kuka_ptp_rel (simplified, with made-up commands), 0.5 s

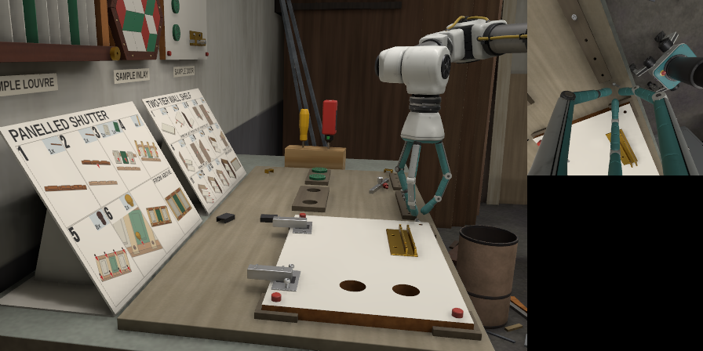R joints 79 95 -88 129 -96 81 115, 296 -362 53, 0 0 -100, -18 98 0, 16, tips 0 -14 200, 12 7 199, -12 7 199. Torso joints 376. Base. Camera 890 503 360, -28 -93 -23, -96 29 1

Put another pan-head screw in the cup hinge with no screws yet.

PTP_REL {A1 -0.39, A2 0.38, A3 -0.01, A4 0.04, A5 -0.09, A6 -0.35, A7 -5.13}
GRIP(15.7)
